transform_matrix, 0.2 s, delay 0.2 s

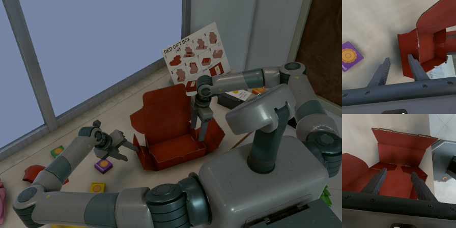R 609 -115 86, 0 9 -100, -100 1 1, 75. L 606 204 80, 15 -58 -80, -1 -81 58, 54. Base. Camera -373 414 1233, 68 -28 -68, -38 -93 0
right matrix: -0.010 -1.000 -0.004 0.609 -0.996 0.010 0.087 -0.115 -0.087 0.005 -0.996 0.086; gripper: 0.075
left matrix: 0.989 -0.005 0.150 0.606 0.083 -0.813 -0.577 0.204 0.125 0.583 -0.803 0.080; gripper: 0.054
base: 0.000 0.000 0.000

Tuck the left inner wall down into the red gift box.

right matrix: -0.010 -1.000 -0.011 0.608 -0.996 0.009 0.086 -0.115 -0.086 0.012 -0.996 0.073; gripper: 0.076
left matrix: 0.966 -0.004 0.260 0.605 0.190 -0.669 -0.718 0.149 0.177 0.743 -0.645 0.068; gripper: 0.062
base: 0.000 0.000 -0.001
